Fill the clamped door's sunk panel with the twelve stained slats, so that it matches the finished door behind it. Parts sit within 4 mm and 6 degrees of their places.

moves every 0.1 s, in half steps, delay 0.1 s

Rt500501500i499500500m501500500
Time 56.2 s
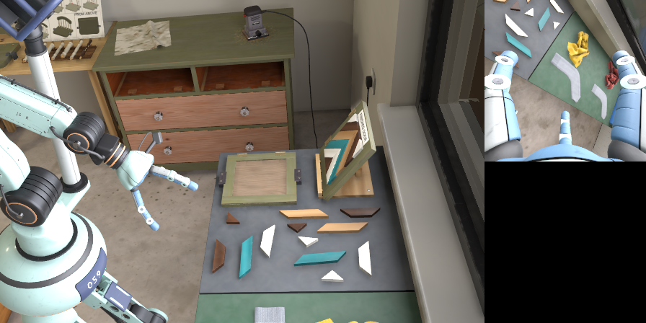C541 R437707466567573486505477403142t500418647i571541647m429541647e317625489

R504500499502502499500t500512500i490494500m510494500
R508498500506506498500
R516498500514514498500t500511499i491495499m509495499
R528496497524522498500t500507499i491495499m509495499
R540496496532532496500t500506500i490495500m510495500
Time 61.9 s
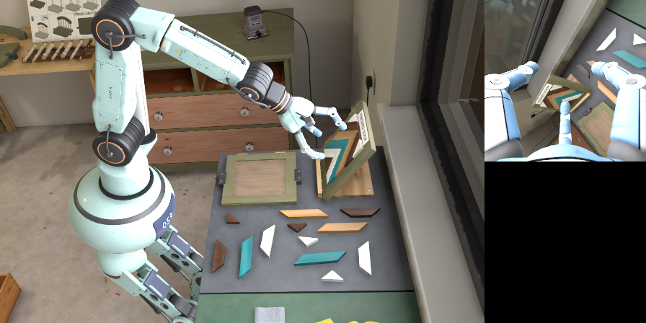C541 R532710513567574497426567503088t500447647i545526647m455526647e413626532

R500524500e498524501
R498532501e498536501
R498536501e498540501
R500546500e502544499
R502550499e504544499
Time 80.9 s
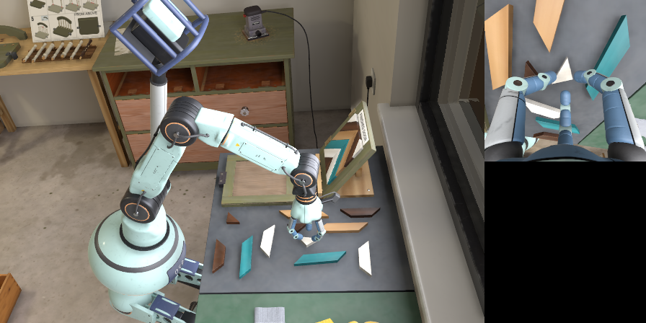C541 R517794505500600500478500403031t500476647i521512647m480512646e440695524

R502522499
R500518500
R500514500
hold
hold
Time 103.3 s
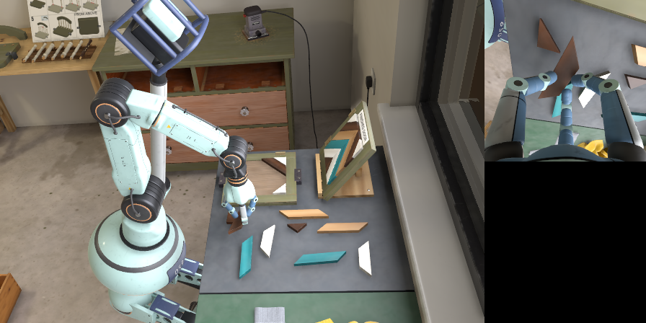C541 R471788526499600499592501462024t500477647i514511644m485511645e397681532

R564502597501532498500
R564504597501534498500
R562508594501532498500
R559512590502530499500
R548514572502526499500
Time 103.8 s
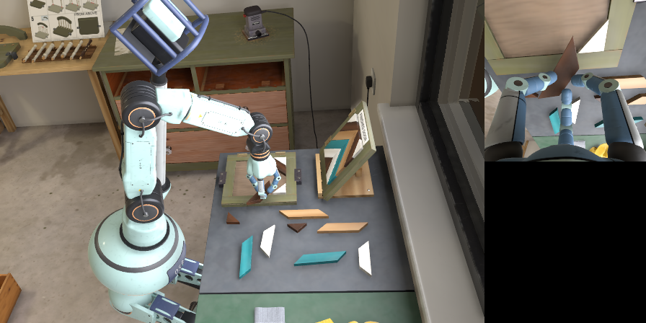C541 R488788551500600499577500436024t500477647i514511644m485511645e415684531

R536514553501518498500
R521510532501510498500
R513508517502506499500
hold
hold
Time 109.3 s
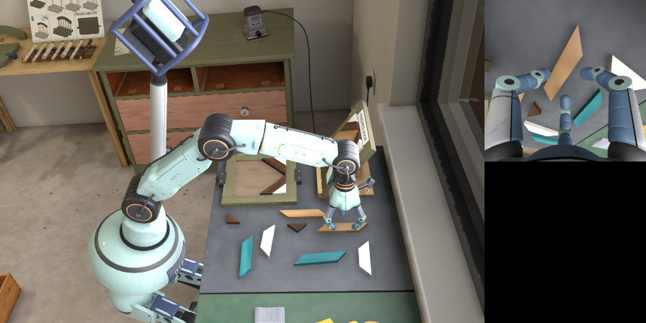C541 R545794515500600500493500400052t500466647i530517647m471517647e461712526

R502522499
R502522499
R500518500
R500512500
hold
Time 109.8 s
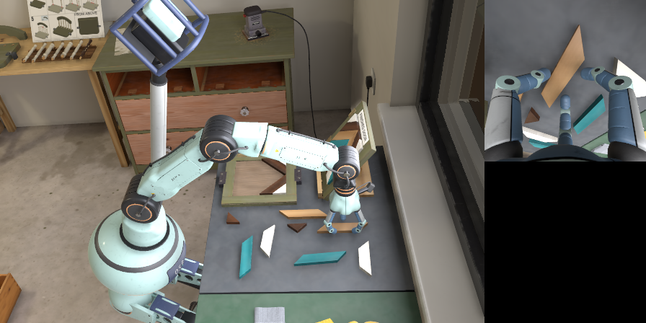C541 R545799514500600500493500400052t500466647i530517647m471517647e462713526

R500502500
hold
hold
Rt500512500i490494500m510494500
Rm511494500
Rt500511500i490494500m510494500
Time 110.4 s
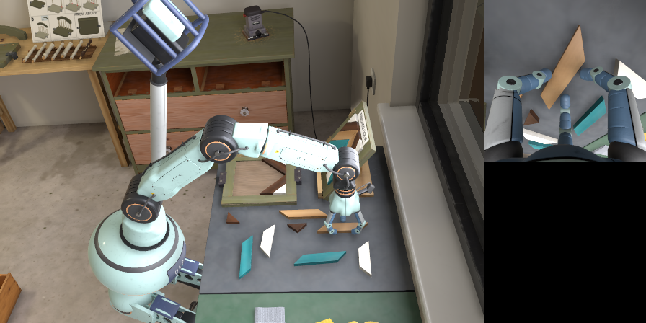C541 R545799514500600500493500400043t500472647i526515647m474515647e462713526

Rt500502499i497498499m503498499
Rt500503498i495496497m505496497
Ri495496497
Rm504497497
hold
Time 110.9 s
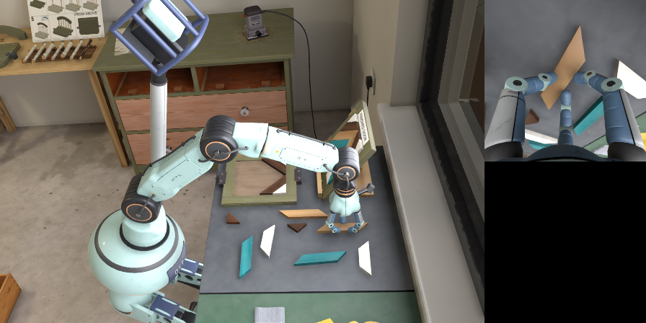C541 R545799514500600500493500400028t500477646i518512645m482512645e462713526

hold
Ri499498499
R500498500
R500492500
R494478502499496498500
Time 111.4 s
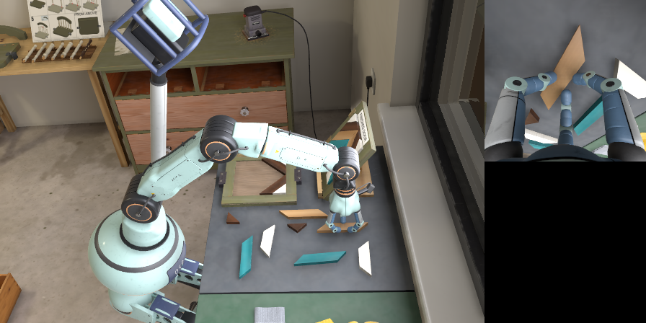C541 R545799514500600500493500400027t500477646i517511645m484511644e462713526

R485462504499490498500
R465456509500476500500
R442462515501462502500
R420470527501446502500
R402480544500430500500
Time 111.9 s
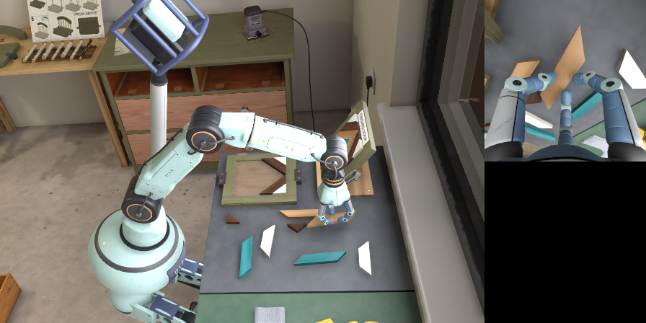C541 R535790517501600500515500401027t500477646i517511645m484511644e454705527

R396490562500418500500
R405496579501416502500
R421500595501416504500
R435500606501416504500
R445500614501414502500
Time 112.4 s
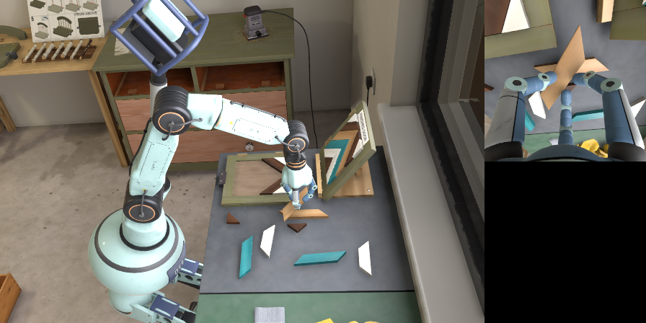C541 R511788538501600499579499439027t500477646i517511645m484511644e433690532

R452500618501414502500
R457500621501414502500
R458502618502414501500
R458504618502414501500
R460508616502416501500
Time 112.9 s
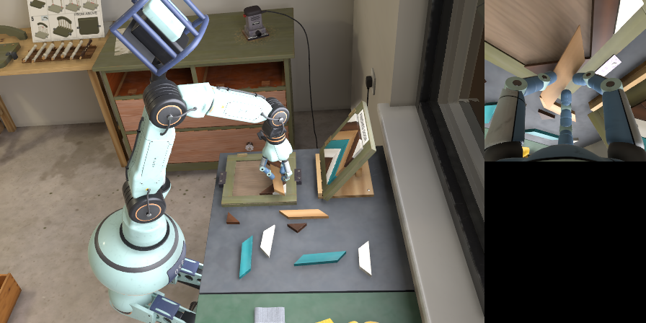C541 R499788569501600499599500515027t500477646i517511645m484511644e427688536

R465512602501426502500
R471514580501442502500
R481510553502462501500
R489508530502478501500
R495506514
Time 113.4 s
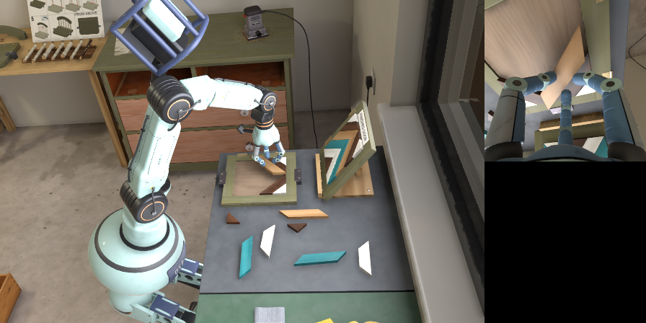C541 R491791591500600499577500564027t500477646i517511645m484511644e430689543

hold
hold
hold
R497506503499498504500
R496510507496496507500
R498512507
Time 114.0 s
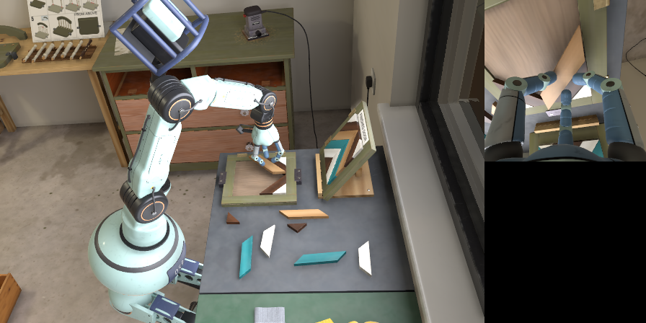C541 R490792592499600499575501566027t500477646i517511645m484511644e431690544

R499512502498500501500
R499508498
R502504499
R502504499
R502506499
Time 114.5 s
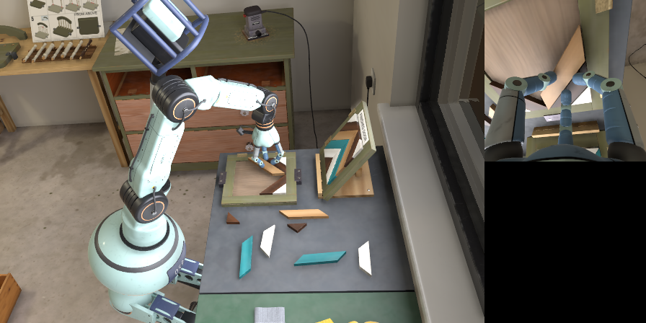C541 R490795593497600497575504566027t500477646i517511645m484511644e433691546

R502506501
R505504503
hold
hold
hold
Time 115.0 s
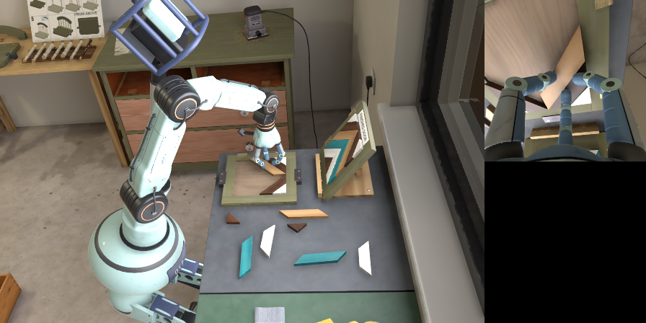C541 R491796593497600497575504566027t500477646i517511645m484511644e434691546

Rt500502499i500499500m499499500
Rt500497500i505501501m495501502
Rt500492500i510504501m489505502
Rt500490501i512506502m488506502
R501500502i510506502m489506502
Ri508505501m491504501
Ri506504501m494503501
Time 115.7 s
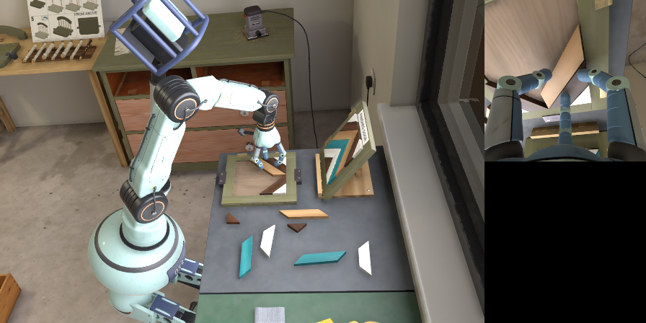C541 R491795593497600497575504566046t500468647i527515646m474516646e434691546

Ri506503501m495503501
R500502500i504502501m496502501
R500498500
R500494500
R500488500i499499500m501500500
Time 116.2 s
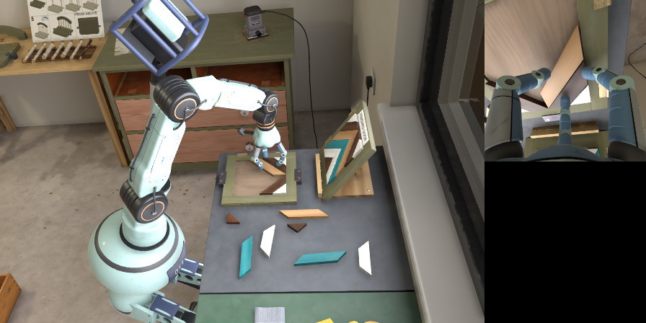C541 R491795593497600497575504566056t500466647i532519647m468518647e434691546

R503484495500498500500i497498500m503499500
R505484486500496500500m503498500
R513484472500490500500
R521486455500482500500
R530490434502474499500
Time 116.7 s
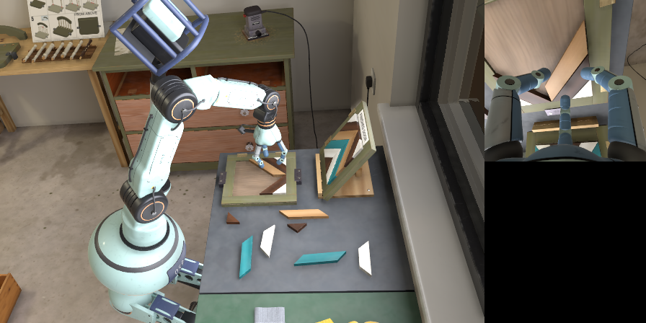C541 R492791590497600497572504569053t500466647i530517647m470517647e432690544

R540494415502466499500
R546496405502462499500
R547498403499462498500
R545500402499462498500
R545502402501462498500
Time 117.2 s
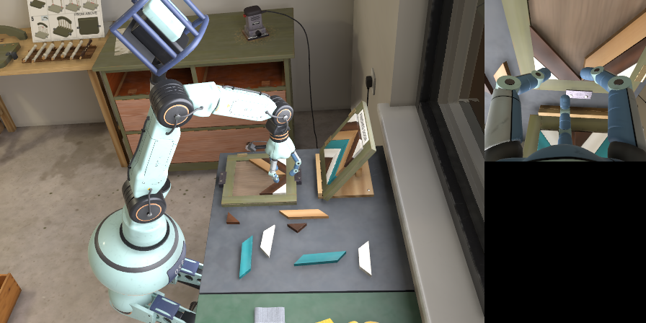C541 R503789568498600498548502588052t500466647i530517647m470517647e431689538

R545506404502462499500
R544510408500462500500
R539514420499468498500
R529514437499476498500
R518512458499482498500
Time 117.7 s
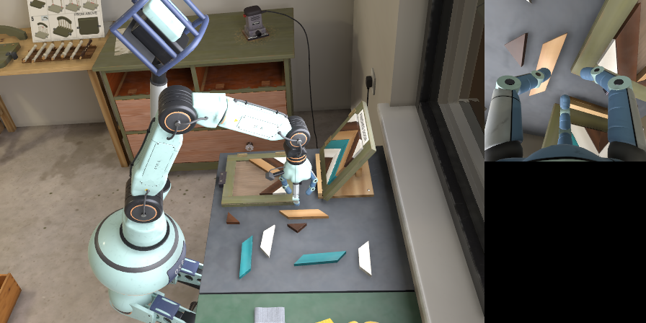C541 R514791542500600500516500599052t500466647i530517647m470517647e436692533

R510512477500490500500
R506508490
hold
hold
hold
R498508501498498499500
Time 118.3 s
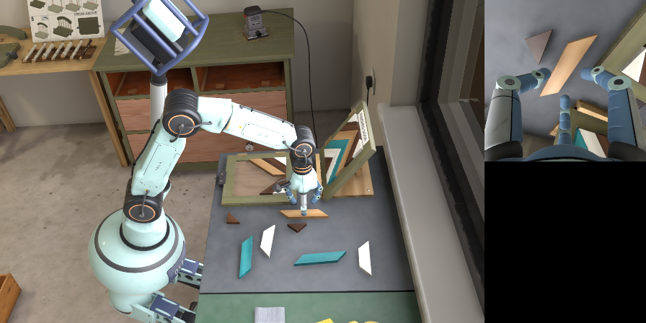C541 R517794536500600500507500600052t500466647i530517647m470517647e439693532

R499516502
R499520502498500499500
R497522503
R499518502
R500512500
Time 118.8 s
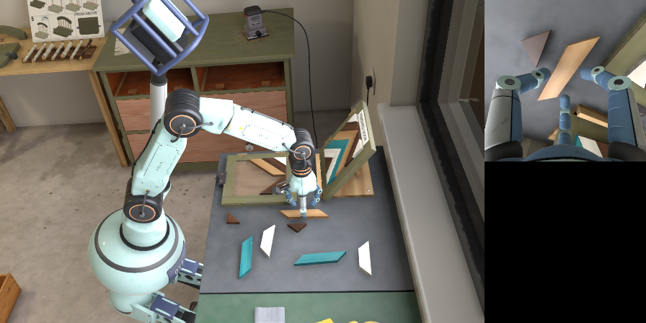C541 R516798536501600498507502600052t500466647i530517647m470517647e439694532

R500508500
hold
R500500500
hold
Rt500506500i494497500m506497500
Rt500512500i489494500m512494500
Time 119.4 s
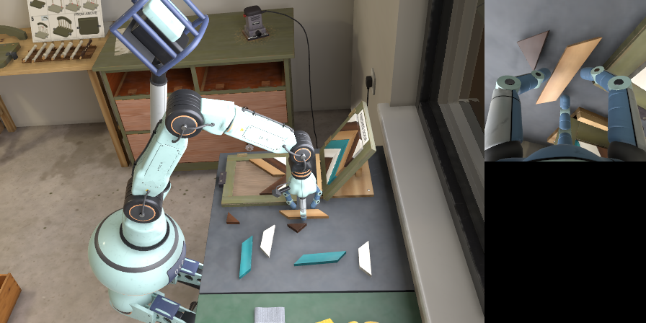C541 R516799536501600498507502600052t500467647i530517647m470517647e440694532

Rt500512500i489494500
Rt500504499i494497498m506497498
Rt500508497i490494496m509494496
Rm508494496
hold
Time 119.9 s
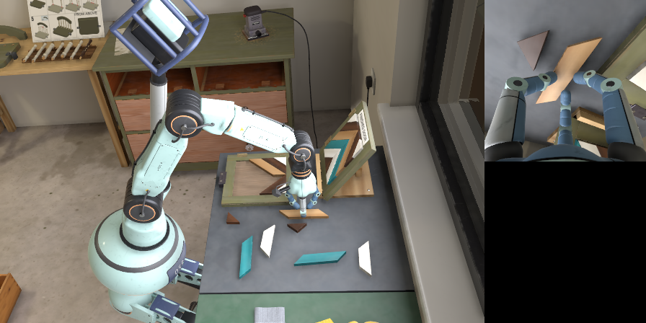C541 R516799536501600498507502600027t500477646i518512646m482512646e440694532

hold
R500500500
R500494500
R498486501
R491470504500494500500
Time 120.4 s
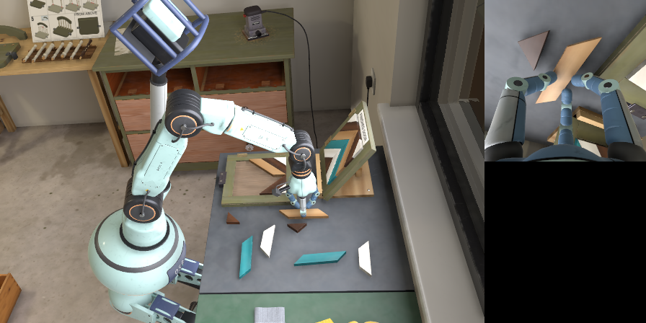C541 R516798536501600498507502600023t500477646i514511645m486511645e440694532

R478458510500488500500
R459458525500476500500
R443466542501466502500
R428478566501452502500
R420490583502442501500
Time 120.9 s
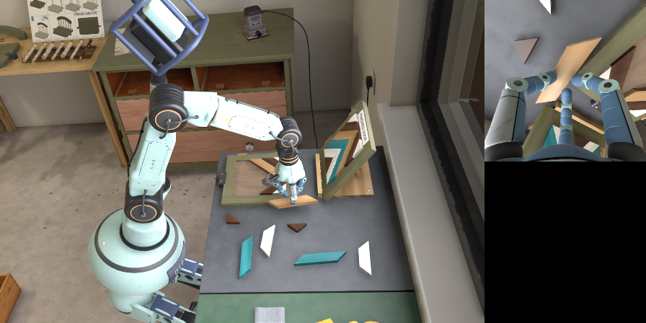C541 R506789544501600498486502599023t500477646i514511645m486511645e430689533

R418500592502440501500
R426508589501444502500
R443512575501454502500
R459512556503464503500
R478510535503478503500
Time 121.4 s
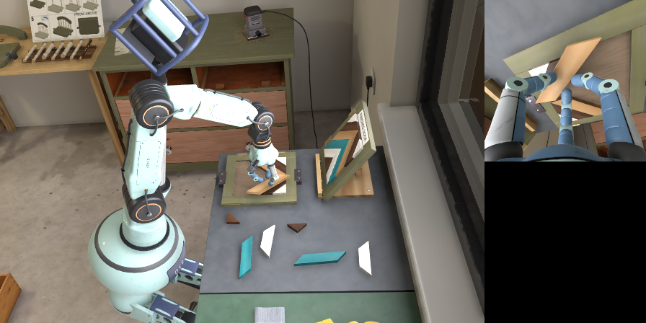C541 R488790566501600499440501580023t500477646i514511645m486511645e419685533

R488508518501490502500
R496504507
hold
R500500500502500499500
R500500500
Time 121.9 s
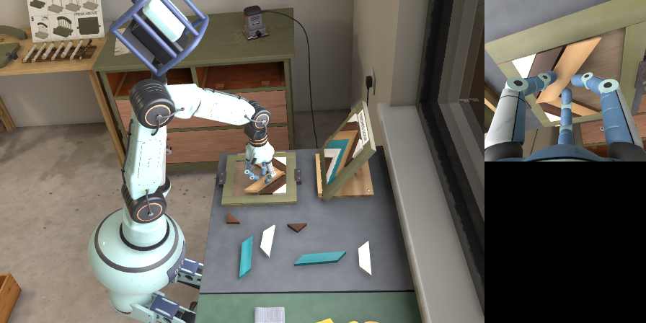C541 R485791570500600499434500575023t500477646i514511645m486511645e420685534

hold
hold
R499506498495500497500
R498512499494498493500
R498512501497498495500
R500510500
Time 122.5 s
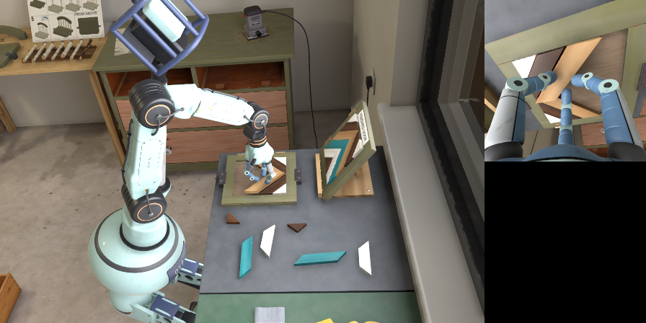C541 R485793570502600497434503575023t500477646i514511645m486511645e419685534

R505508503
R507504504
R507502504
R502502501
R500504500
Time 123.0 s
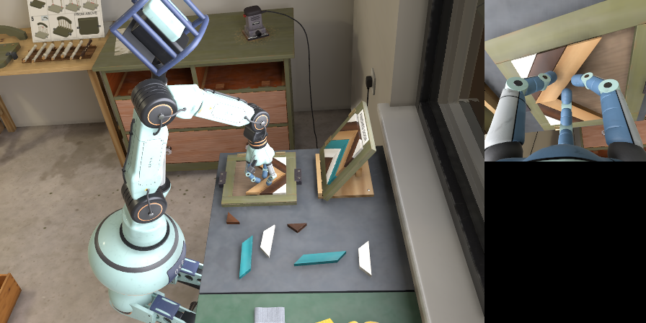C541 R486794570503600497434504575023t500477646i514511645m486511645e421685534

R500504500
R500504500
hold
hold
hold
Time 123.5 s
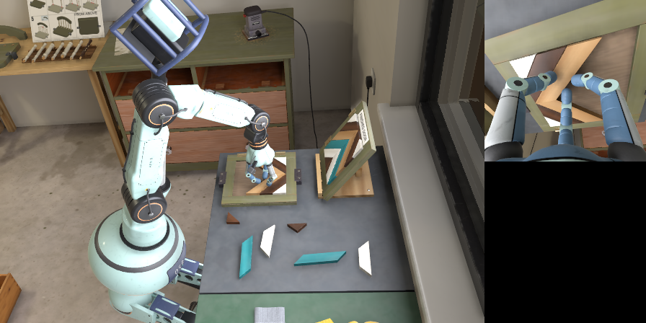C541 R486795570503600497434504575023t500477646i514511645m486511645e422686535

R502500499t500505498i500497499m501497499
Rt500499499i506500500m495500500
R500500500t500492500i513504502m487504502
Rt500489500i515506502m485506502
hold
hold
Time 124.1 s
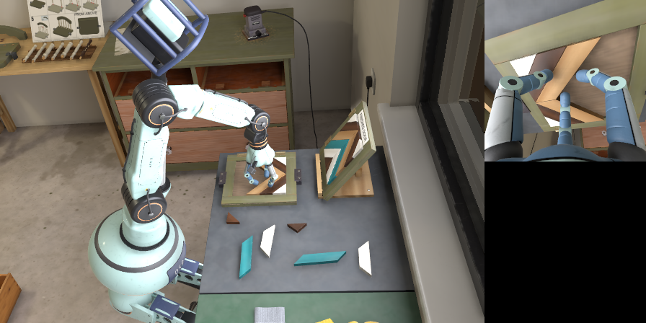C541 R486795570503600497434504575044t500469646i526515646m474515646e422686535

Rt500499500
hold
R500498500
R500496500
R500492500
R500488500
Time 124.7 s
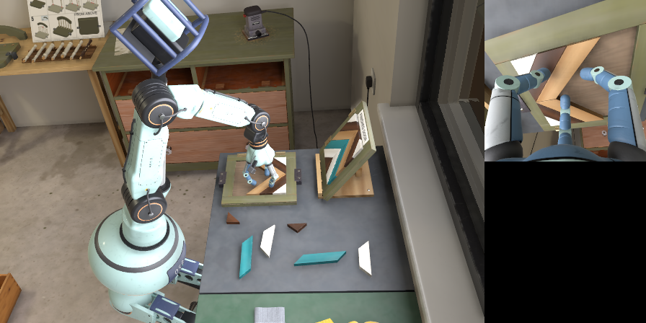C541 R486795570503600497434504575052t500466646i529517647m471517647e421686535

R503484495
R507484486498504501500
R516484467500510500500
R527486445500514500500
R538490422501520502500
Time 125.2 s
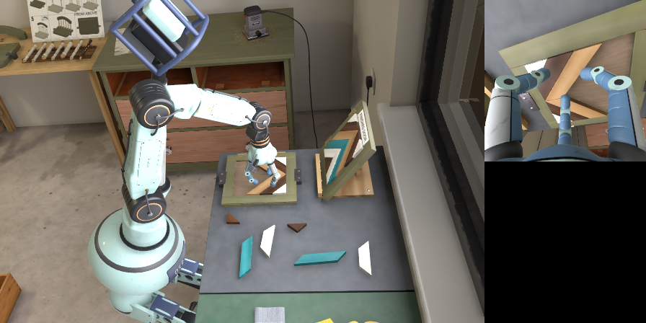C541 R489791565503600497437504578052t500466646i530517647m471517647e419685533

R549494403501526502500
R556496390500528500500
R557500386500530500500
R557500384500530500500
R557500386500530500500
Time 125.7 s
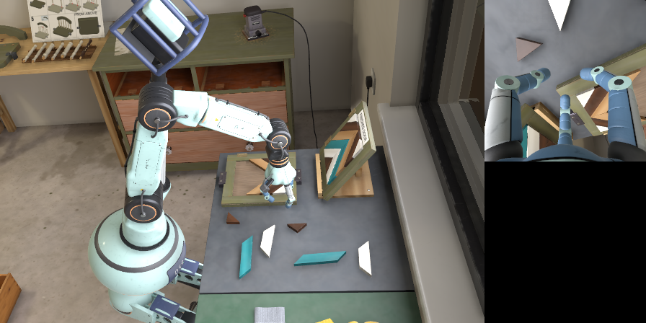C541 R502789537501600498458502591052t500466646i530517647m471517647e424686532

R557502386500530500500
R557504386500530500500
R557506386500530500500
R556510388500528500500
R549514403500526500500
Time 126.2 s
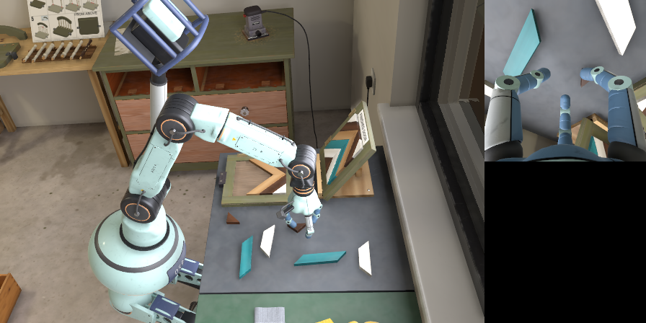C541 R517790506500600500485500599052t500466646i530517647m471517647e437693526

R539516426500520500500
R525514452498512499500
R513510472498508499500
R507506488
hold
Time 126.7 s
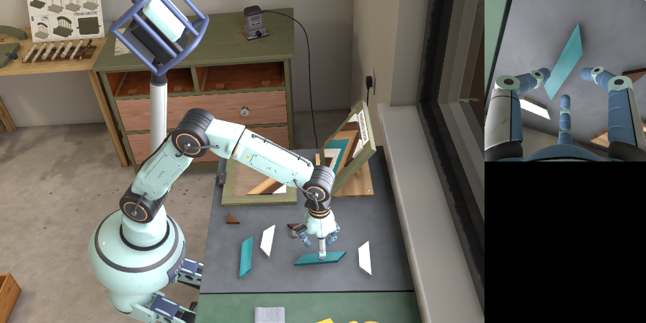C541 R524793491500600500499500600052t500466646i530517647m471517647e447701519

hold
hold
R498508501
R498516501
R499522502
R499522502
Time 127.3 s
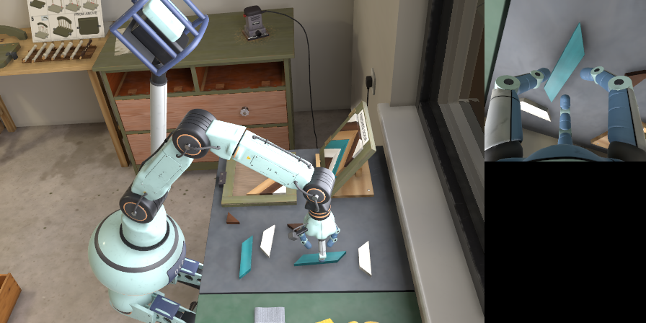C541 R524795491500600499499501600052t500466646i530517647m471517647e448702519

R498518501
R500512500
hold
hold
R500500500
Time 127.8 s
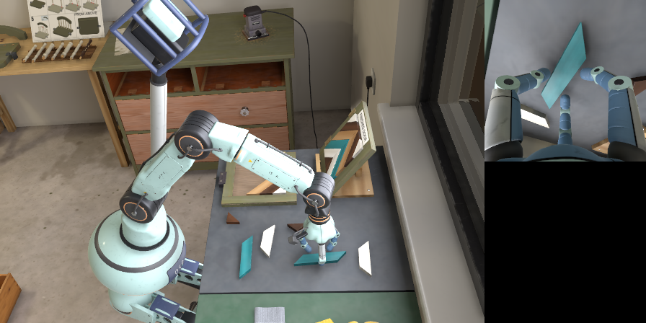C541 R524799491500600499499501600052t500466646i530517647m471517647e449702518

hold
Rt500505500i495497500m505497500
Rt500511500i490494500m511494500
Rt500511500i490494500m511494500
Rt500502500i497498499m503498499
Rt500505498i493496497m507495497
Rt500505498i493495497m507495497
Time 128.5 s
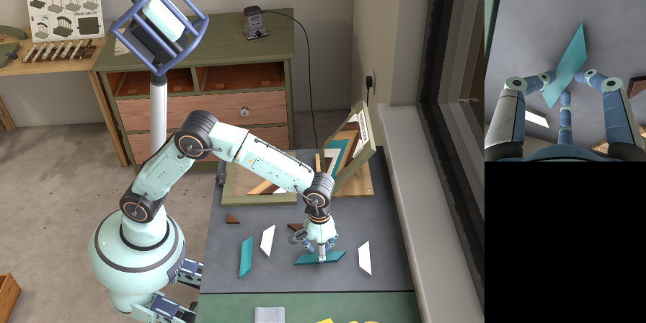C541 R524799491500600499499501600033t500475646i521513646m479513647e449702518

Rt500507498i492495497m508495497
Ri495496498m505496498
hold
hold
R500500500
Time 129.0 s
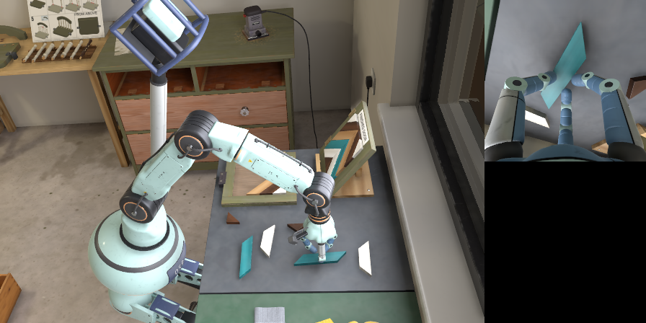C541 R524799491500600499499501600024t500476646i515511644m486511645e449702518

R500494500
R499486502
R494470510499502498500
R491456521499506498500
R482458542500510500500
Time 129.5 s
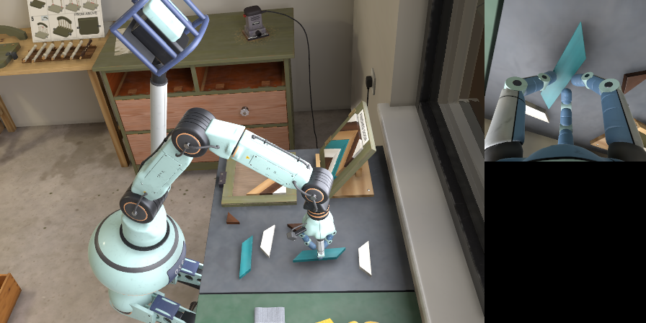C541 R523794492501600499500501600024t500476646i515511644m486511645e447701519

R471466563501514502500
R459478587501520502500
R452486601500526500500
R450494608500528500500
R448498611500528500500
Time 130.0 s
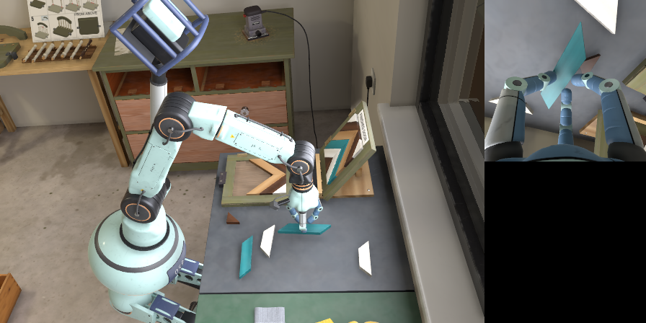C541 R514788514501600499518501598024t500476646i515511644m486511645e436692527

R448500611502528501500
R448500611502528501500
R449500613502526501500
R450500610501526502500
R448500611500528500500
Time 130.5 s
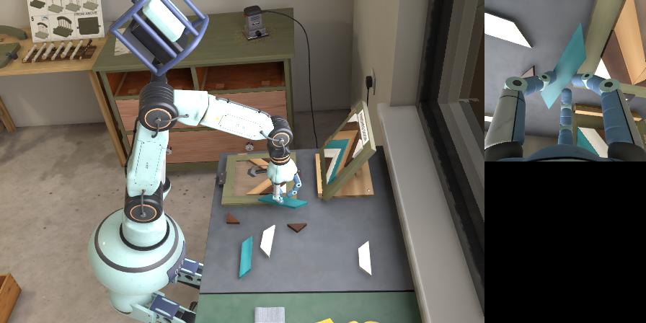C541 R500788545500600499542501591024t500476646i515511644m486511645e424687532

R450502610502528499500
R449502613502528501500
R451504612502528501500
R452506610502526501500
R453510605502526501500
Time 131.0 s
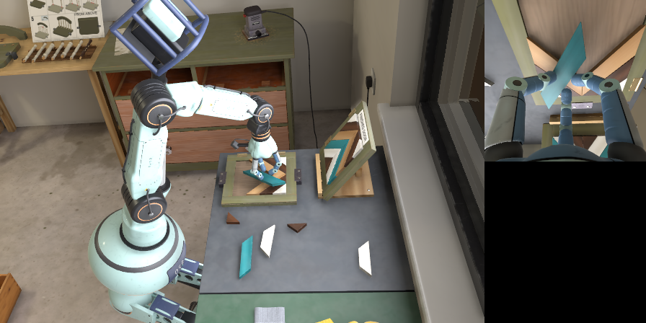C541 R487788574500600499564501576024t500476646i515511644m486511645e421685534

R462512584502520499500
R471514563502514499500
R483512538502510501500
R492508519
R498504507
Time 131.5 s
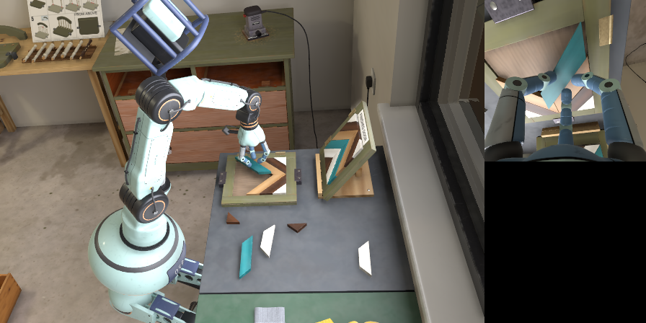C541 R479791592500600499575500566024t500476646i515511644m486511645e424686539

hold
hold
hold
R503506503497500505500
R505512505494500510500
R507514502
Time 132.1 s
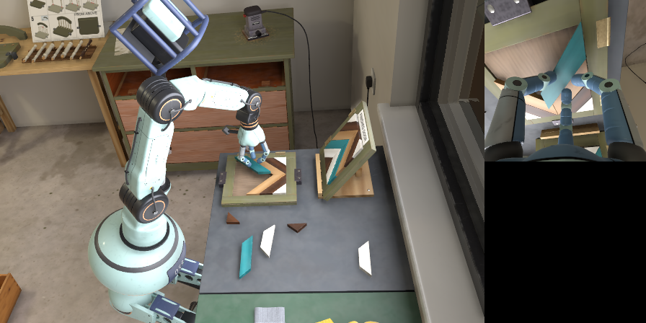C541 R479792593498600499575502566024t500476646i515511644m486511645e425687541

R502512499
R504506499
R506504500
R504506501
R502506499
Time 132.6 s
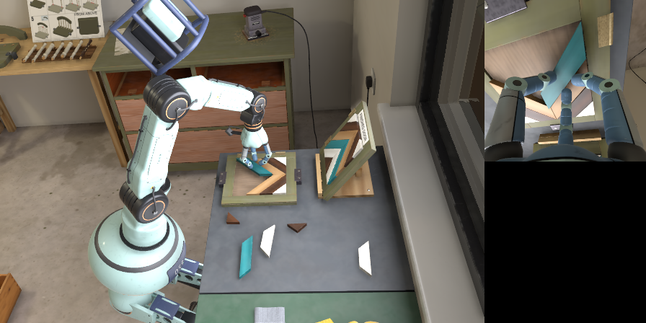C541 R480795593495600497575505566024t500476646i515511644m486511645e428688543

R501504502
R499504504
hold
hold
hold
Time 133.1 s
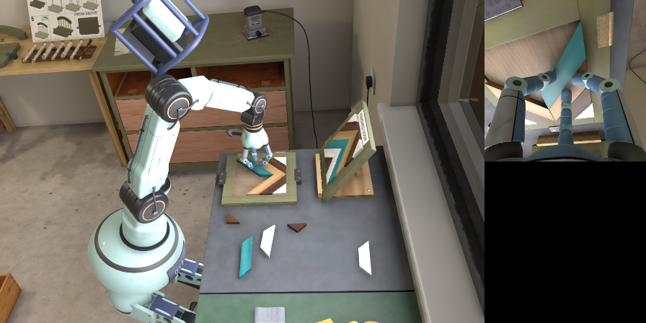C541 R480796594496600497575505566024t500476646i515511644m486511645e429689544

R500500500498500501500t500504498i500498499m500498499
Rt500498500i506501501m494501501
Rt500492500i512505502m487505502
Rt500490500i514506502m485506502
R500500500i513507502m486507502
Rt500496500i511506501m489506501
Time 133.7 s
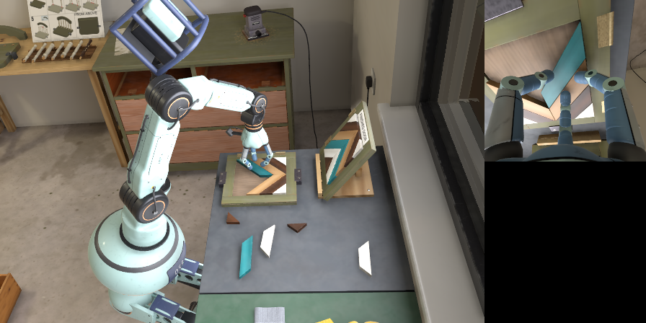C541 R480796594495600496575506566039t500470646i523513645m478513645e429689544

Ri509504501m491505501
Ri507503501m493504501
R500502500
R500500500
R500494500i502501501m497501501
